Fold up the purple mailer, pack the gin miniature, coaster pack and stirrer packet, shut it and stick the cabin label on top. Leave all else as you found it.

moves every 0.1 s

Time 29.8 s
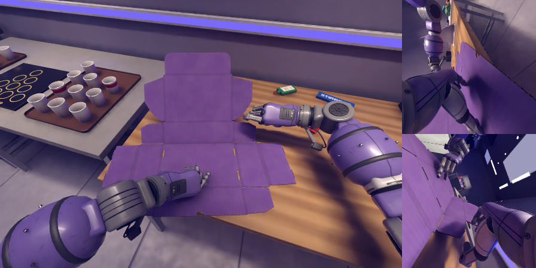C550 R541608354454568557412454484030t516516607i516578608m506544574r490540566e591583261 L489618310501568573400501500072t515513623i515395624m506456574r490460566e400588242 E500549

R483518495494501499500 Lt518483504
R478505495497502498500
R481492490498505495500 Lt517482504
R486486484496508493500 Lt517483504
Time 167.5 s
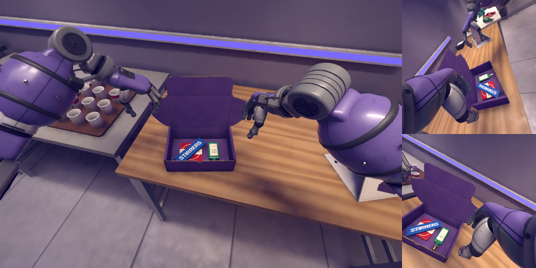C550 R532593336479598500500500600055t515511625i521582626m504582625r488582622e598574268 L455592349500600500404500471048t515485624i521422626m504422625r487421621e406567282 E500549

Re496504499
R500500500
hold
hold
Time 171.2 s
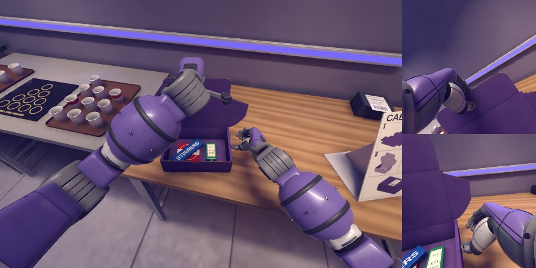C550 R532629351450576542551487585037t514521624i521572626m504573625r488573622e581600244 L495579367499582557500557418006t515463625i521442625m504443625r487441621e436585283 E500549

L500507479517500500500t500499500i500505500m500505500r500505500e486518477
L500509480517500500500t501495498i500503499m500501499r500501500e486517476
Rt501498501 L500512481518500500500t502484494i499509497m500503498r500502499e488517474
Rt502499501 L500516483521500500500t503474488i499514493m500505496r501504498e490518472
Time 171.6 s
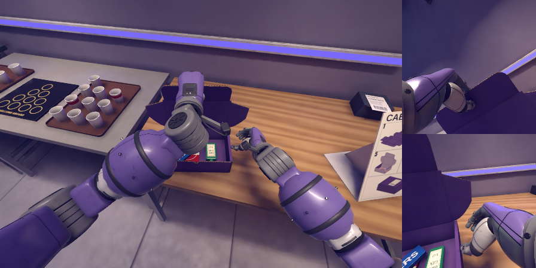C550 R532629351450576542551487585038t514519624i521572626m504573625r488573622e581599244 L495581359499565576500576435003t515461624i521443626m504444625r487442622e431592273 E500549

L500520487523500500500t503473488i499516493m500508496e493516473
L500525490525500501500t504475489m501509496e496514476
R500500501t502499500 L500528493526500501500t504478490r501506498e500510482
Rt502500500 L500531494526500501500t503480491i499516494m501511495e504507490
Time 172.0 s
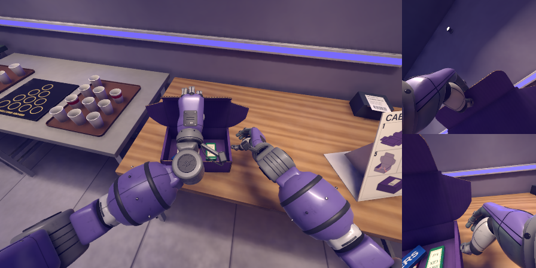C550 R532629351450576542551487585038t515520625i521572626m504573625r488573622e581600245 L495586355499535594500594465000t515456622i521444625m504443626r488441622e429598264 E500549

L500529496522500500500t503479490i499515494m500509496r500504498
L501519499514501500500
L501509501
Rt502500500 Lt504477488r500501500
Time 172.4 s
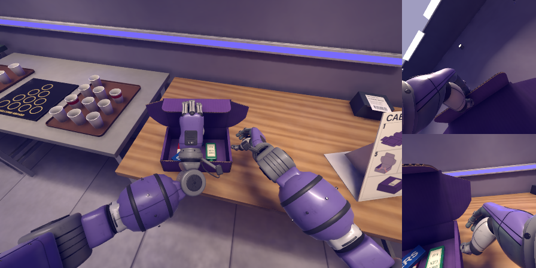C550 R532629351450576542551487585038t515520625i521572626m504573625r488573622e582599244 L495592353500513599499599487000t515457623i521444625m504444625r487444621e431598264 E500549

hold
R500499500t502501500
R501493498500502500500
R500486496500503500500
R494488496
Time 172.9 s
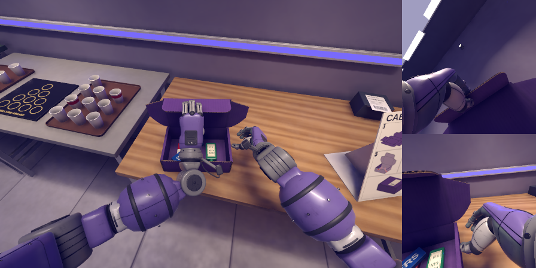C550 R532626350451576543553486584037t516521625i521572626m504573625r488573622e581600244 L495592353500513599500599487000t515457623i521444625m504444625r487443621e431598264 E500549

R488495497500501500500t499500500
R490503498
R494506499
R499510500
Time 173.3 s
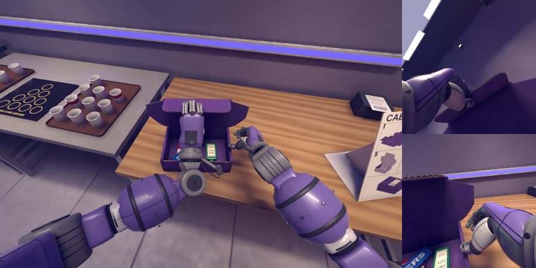C550 R529626349451575544554486583036t516521625i521572626m504573625r488573622e579601243 L495592353500513599500599487000t515457623i521444625m504444625r487443621e431599264 E500549

R500511500
R500511500
Rt496499500
Rt494499500
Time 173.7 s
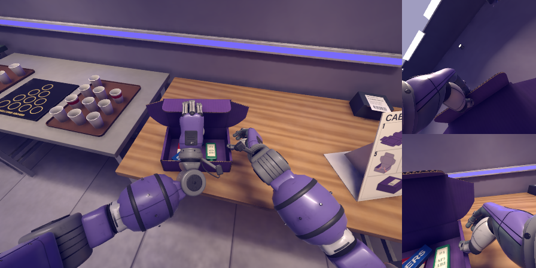C550 R529627349451575544554487583035t520523624i521572626m504573625r488573622e578602243 L495592354500513599500599487000t515457623i521444625m504444625r487443621e431599264 E500549

Rt493498500
Rt492498500 L500504502t502482492i500511496m500506498r500501500
Rt491497500 L500506500499501500500t501494498i500504499m500502499
Rt490497500 L499509499499503500500t500501500i500499500m500499500r500499500
R501506501t490497500 L499513500497502500500t500501500i499499500m500499500
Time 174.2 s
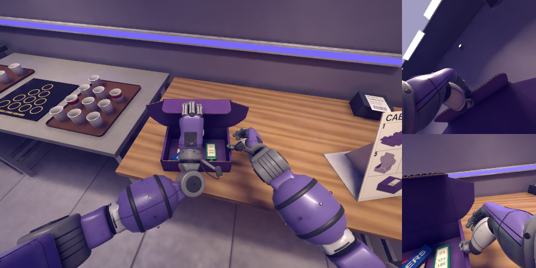C550 R529627349450575544554487583035t519522624i521572626m504573625r488573622e578602243 L495593353502513599499599487000t515458623i521443626m504442626r487443622e430599264 E500549

Rt489497500 L499516502495501500500t500502500i500499500m500499500r500498500
Rt489497500 L500518506491500500500t500503500i500499499m500499499r500498500
Rt488496500 L500520510488500500500t500507500i500497499m500497499r500494500
Rt488496500 L500521514487500500500t500514500i500491498m501492498r500493499
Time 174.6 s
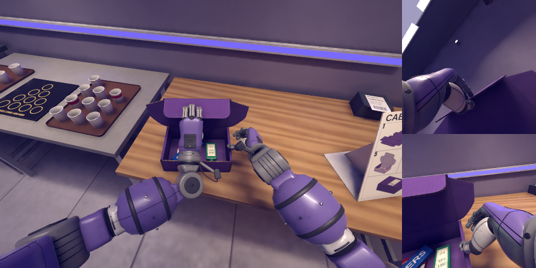C550 R529627349450575544554487583035t518522624i521572626m504573625r488573622e578602243 L495599354503522597499597478012t515462623i521436626m503435627r487439622e430599263 E500549

Rt487496500 L500523517486500501500t500520500i500487498m501489497r500486499
L500521521487500501500t500518500i500487498r500490500
Rt487496500 L500515521489500500500t500508501i500491499m501497498r500494501
L499501502493500500500t500501501i500496500m501503499
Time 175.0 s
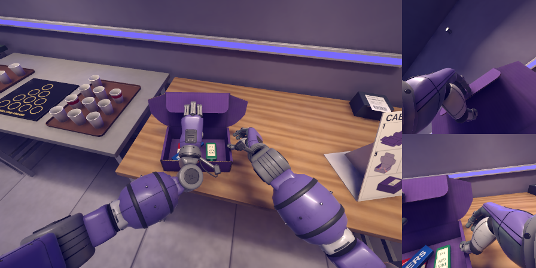C550 R529627349450575544554487583035t517522625i521572626m504573625r488573622e578602243 L495606361503537593498593463046t515481624i521422624m504419625r487426621e433599264 E500549

R501508500t486495499 L499487480496500500500i500504501m500506499
L499475470496500500500t500498500i500506501m500506499e484503486
R501506500 L499467472495499500500i500506501m500506500e485500490
R504497499499500499500t486495499 L499463475493499500500i500504501
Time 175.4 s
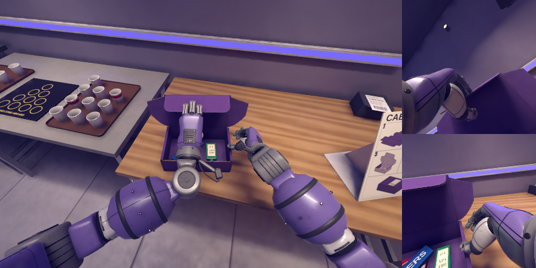C550 R529626349450575544554487583036t516522624i521572626m504573625r488573622e578601243 L495597350502543590498590457039t515479624i521425625m505426624r487427622e427599259 E500549

R510484499499499501500t486495499e517490503 L496464476490500499500m499502501
R523471498498495506500 L478479485483500494500
R534461501497492510500t499500500 L459494497476500488500m499500501e466486497
R536460511497493512500t509503501 L448505504471501484500m500500501e455478499
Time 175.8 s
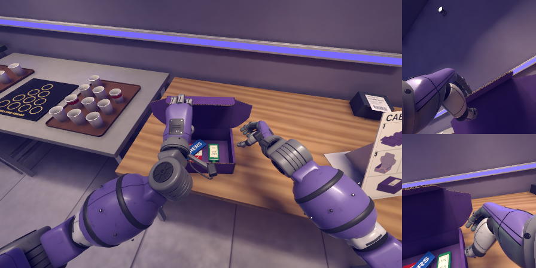C550 R536617349443572539550493586040t503517624i521572626m504573625r488573622e590594245 L487589344507562578505578437036t515479624i521428626m504428625r487427622e419597257 E500549

R532463524498496511500t511504501 L446507506470501483500e452471501
R524471539500501508500t509503501 L447508505470501483500e452466500
R518477547501504505500t505502500 L448507506470501483500e454461498
R508487534501504502500 L449510510472501482500e460462496
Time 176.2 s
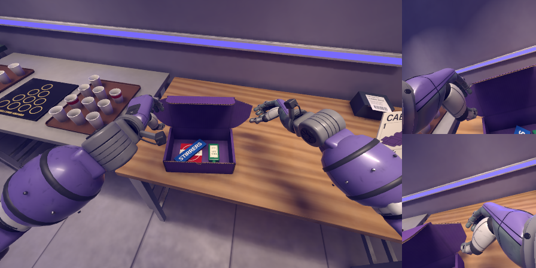C550 R546604362434565538550500587037t514521625i521572626m504573625r488573622e597585255 L466593345526585546518543411036t515479624i521428626m504428625r487427622e399584257 E500549

R503494515 L452510517476499479500e469467496
R501501501500501500500 L460514528484495476500
L468514540492492473500
L473519549496489470500
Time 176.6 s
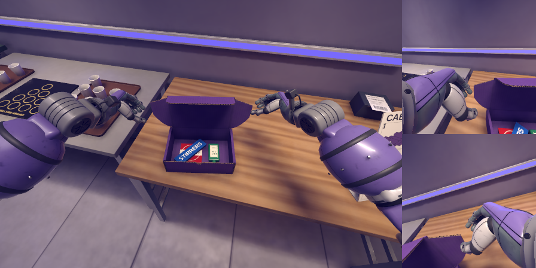C550 R547602366434564539552500586036t515521624i521572626m504573625r488573622e596584257 L450597355552581528532512406036t515479624i521428626m504428625r487427622e392576256 E500549

L477519550499488472500
R499501500 L485515534500491481500
L495507513
hold
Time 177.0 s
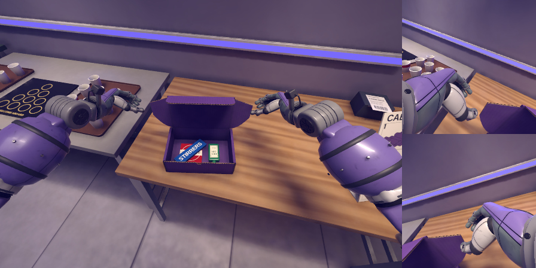C550 R547602366434564539552500586036t515521624i521572626m504573625r488573622e596584257 L444602369569565533544500410036t515479624i521428626m504428625r487427622e397579260 E500549

L502501499500500500500
hold
hold
hold
L500501500
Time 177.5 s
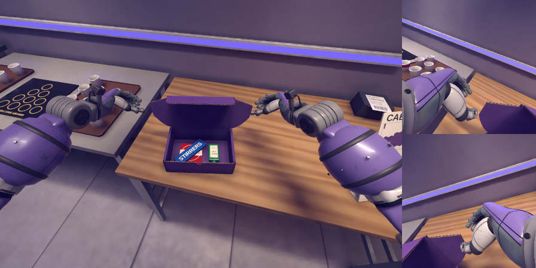C550 R547602366434564539552500586036t515521624i521572626m504573625r488573622e596584257 L444602369569565533544500410036t515479624i521428626m504428625r487427622e397579260 E500549

R500501500
hold
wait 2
R494500499500502500500t500505500i500494500m500495500r500494500 L509500500t500496500i500506500m500505500r500506500
R488500498500504500500 L517500500500499500500
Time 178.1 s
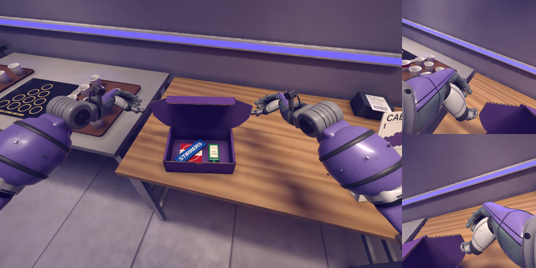C550 R546602366435564540552500585035t515522624i521571626m504572625r488572622e595585257 L445602369569565533544500410035t515478624i521429626m504428625r487428622e398580260 E500549

R484501497500504500500t500505500i500494500m500495500r500494500 L521500500t500496500i500506500m500505500r500506500
R486500498500504500500t500505500i500493500m500495500r500494500 L520500500t500496500i500506500m500505500r500506500
R490500498500503500500t500504500i500494500m500495500r500494500 L521501500t500496500i500506500m500505500r500506500
Rt500504500i500493500m500495500r500494500 L520501500500499500500t500496500i500507500m500506500r500506500
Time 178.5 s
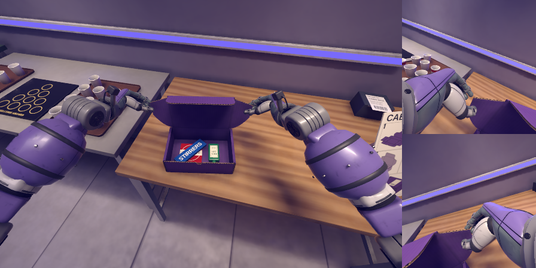C550 R541602365437564544557500582020t515529625i521563626m504565625r488564622e590589257 L453602369568565534544500410022t515473624i521437626m504435626r487436622e403583262 E500549

Rt500504500i500493500m500495500r500494500 L512500500t500496500i500507500m500506500r500506500
Rt500504500i500493500m500495500r500494500 Lt500496500i500507500m500506500r500506500
Rt500505500i500493500m500495500r500494500 L500500500t500496500i500507499m500506499r500506499
Rt500505500i500494499m500494500r500494500 Lt500496500i500506499m500506499r500506499
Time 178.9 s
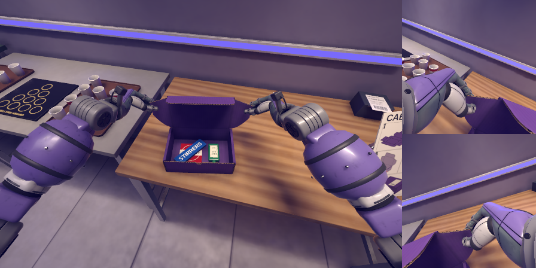C550 R541602365437564544557500582009t515533625i521555626m504559626r488557622e590589257 L456602369568565535545500411010t515468624i521446626m504442626r487444622e405585263 E500549

Rt500505500m500494500r500494500 Lt500495500m500506500r500506500
R500501499500502500500t500505500m500494500 L501500499500498500500t500495500i500502500m501500500
R498502495501510501500t500507498i499496499m500498499r500495499 L502502493501487499500t500499500m500501500r500504500
R496503490502520502500t501517493i499490496m501496497 L504504486502475498500t501489496i500505498m500503498r501503499
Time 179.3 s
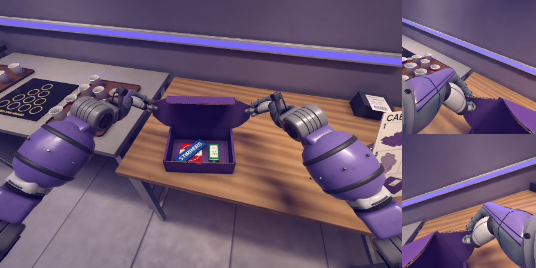C550 R541602364439564547561500579002t515536625i521551625m504555627r488551622e588591256 L457602369566564539551500414004t515465625i521449625m504444626r487447623e406587261 E500549

R493504485503527502500t503526488i498485493m501493495 L506504481503469496500t502479492i499511495m500507497r501506498e540537478
R491504483503528503500t503528487i498485493 L508502481503470496500t503473488i499514493m501508496r502507497
R488503483504525504500i497485493m500492496r500496499e454523486 L510502482504474496500
R485502484505521504500t503527488e459517486 L513502482505479496500t504474489i498514494m500509496r502508496
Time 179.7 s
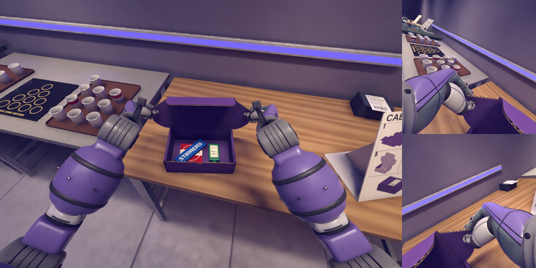C550 R539603358458559569585499552000t516538624i524549625m504555625r487550622e571603250 L458603362547560565581501441000t515463624i524452624m505446625r487447623e423601253 E500549

R482502484506516503500e466513487 L517501483506485496500i495513494
R479502484506512503500e475509489 L519501483506488496500m500509496
R480503487506508503500i496483492r501498500e487505493 L519503485506492496500t503474489i498516493r501505498
R481502490506505503500e490503495 L519502488505494496500e516506489
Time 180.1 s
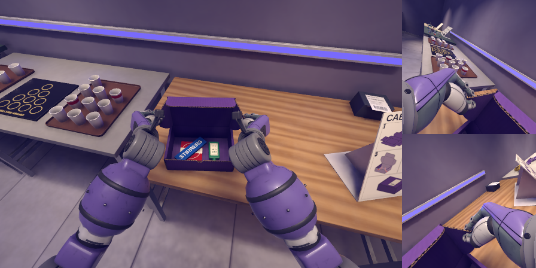C550 R532603353470552580593499536000t517539624i523551626m504553624r487546621e561606246 L464603356537552577590501456000t517463624i525451625m504449624r488452620e435606246 E500549

R487503494504503502500t501525488i496480491m501495498r500501501 L513502493t501473488i494517492m500504498r500499500e507502495
R493501498 L507500497502499499500i497519490e502500499
hold
Rt500525488i498478489m500496498r500503502 L502501500500501500500
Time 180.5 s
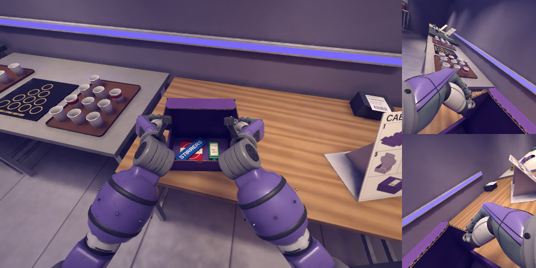C550 R529604351472549582595500532000t517539624i521552626m505552624r488545620e558607245 L467604354535549580591501459000t516462624i521449625m504450624r488451620e437607244 E500549

L502500500
Ri498479490m500497498
R497500500t499523490i498482492m500498499r499504502 L503500500t502476489i499516492m501503499r500501500
R492502499502498501500t499519492i498484493m500499499e505499502 L509502498501500499500t501480492i499514494m501501500r499500500e499500502
R487504497503498501500t498516493i499485494m500499500e509498503 L515504496502500499500t501483493i500513495e498499502
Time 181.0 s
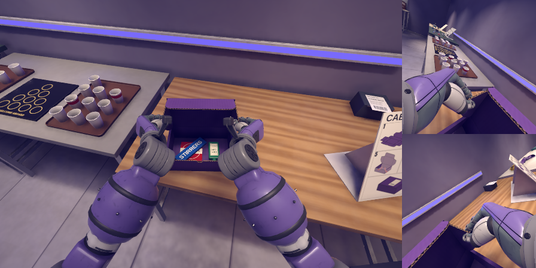C550 R528604351471549582594500533000t517539624i523552626m504552624r488545620e559607245 L468604354535549580591500460000t516462624i520449625m504449624r488451620e437607245 E500549

R486507494t497514494i497486494m499500500e505499500 L515506493t501485494i500512495m500500501e500500499
R486508491t495514495i493488495m500499500r500499500 L514508490501501499500t497486495i497513495m499499501e502502493
R488512488503498501500t495513495i495488495 L511512486503501498500t496488496e501503486
R491516486505498502500r500499499 L509515485505501498500i498513495m500499500
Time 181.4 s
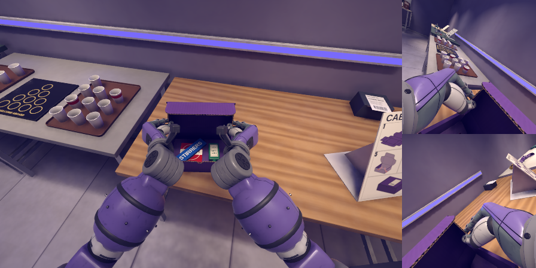C550 R525607348471545584595500533001t517536625i521553626m504551624r487547622e560607243 L471606350534545582592500461001t517463624i522446627m504449625r487451620e437607242 E500549

R495520485506499502500t497512496m500501500e499505474 L506518486506501497500t497489496m500502498
R497522485507500503500i498487495m500501500 L503521486507501497500t498489496
R499524486507500503500 L500523486507500497500m500502499
R501522489507500502500t499511496 L498521488507499497500t500490497i499513495
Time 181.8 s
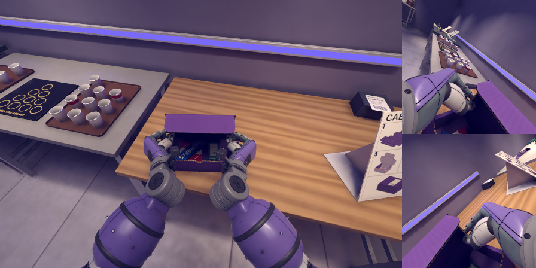C550 R524613342471535589595500531001t515537624i522553626m504552624r487547621e560609233 L471613344535535587593501463001t515464624i521446627m504450624r487451620e436609233 E500549

R505521491506501502500 L496520490506499497500e503501481
R506519493505501502500 L495518493505499497500e502500485
R504512497 L497512496e501500491
R501506499
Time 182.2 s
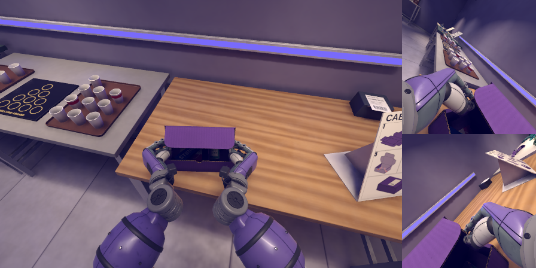C550 R527620339472528592596500529000t513537624i522552626m504552624r487547621e561609229 L469619341534527590594500465000t514463624i522447626m504449624r487451620e437609227 E500549

R500502501500500500500t502510497 Lt502490497i498512496
hold
hold
Rt502508498i498491497 L501501501
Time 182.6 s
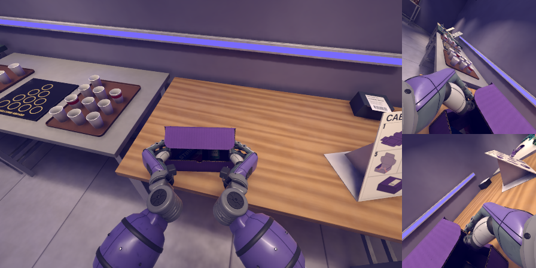C550 R527620338472527592596500529000t513537624i522552626m504552624r487547621e561609229 L469619341534527590594500465000t514464624i520448626m504449624r487451620e437609226 E500549

R499502500t501503499i499497499
Rt500499500i500501500m500501500 Lt503490497m500502499
Rt500499500i501503501m500502500r500502500
Rt500499500i501503500m500503500r500503500
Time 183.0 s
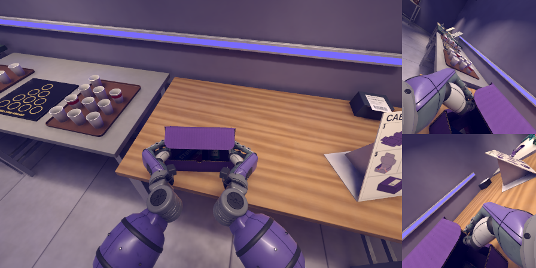C550 R527620338472527592596500529003t514535625i522552626m504553624r487548621e561609228 L469619341534528590594500465000t514464624i520449626m504450624r487451620e437609226 E500549

Rt500499499i501506501m500503500r500504500
Rt500495500i500507499m500506501r500508500
Rt501490500i500516498m500512501r500513500
Rt501485500i499520498m500516501r500517501 Lt504489496
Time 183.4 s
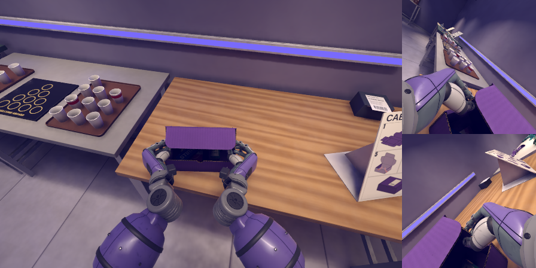C550 R527620338472528592596500529015t514530624i522561626m504560624r487556621e561609228 L469619341534528590594500465000t514464624i520449626m504450624r487451620e437609226 E500549

Rt501483500i499521498m500519501r501518501
Rt501482500i499516500m500518501r501519501
Rt500486500i499510500m500514500 Lt503489497
Rt500493500i500505501r500513499
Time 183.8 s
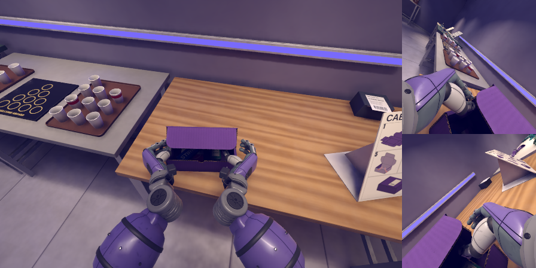C550 R527620338472528592596500529058t515510624i521584625m504582626r488578622e561609228 L469619341534528590594500465000t515464624i520450626m504450624r487451620e437609226 E500549

Rm500504500
hold
hold
R500500499
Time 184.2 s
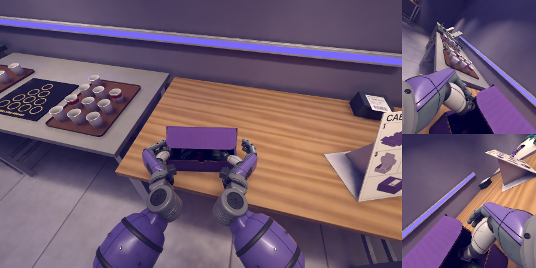C550 R527620338472528592596500529063t515508624i521586625m504586625r488586621e561609228 L469619341534528590594500465000t515464624i520450626m504450624r487451620e437609226 E500549

R500500496
R500500492
R500501486
R501503480
